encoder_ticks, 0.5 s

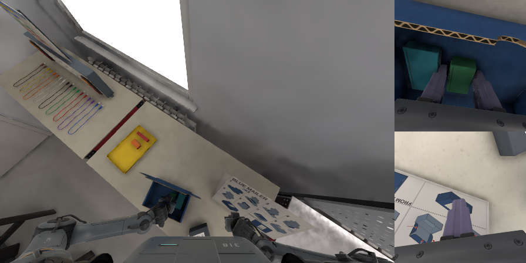R joints -20 54 -76 131 31 -73 52, 39 -177 156, 0 0 -100, 0 100 0, 0. L joints 2 46 -92 103 19 -51 55, 120 165 24, 22 -9 -97, 36 93 0, 45. Torso joints 709. Base. Head 0 69. Camera 216 0 967, 36 0 -93, 0 -100 0
1819,2659,1185,3539,2397,1216,2641,0,2075,2571,1006,3224,2262,1467,2670,45,709,0,0,2048,2048,2830

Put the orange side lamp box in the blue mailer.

1818,2659,1185,3539,2397,1216,2641,0,2076,2644,996,3390,2322,1383,2605,59,709,0,0,2048,2047,2830
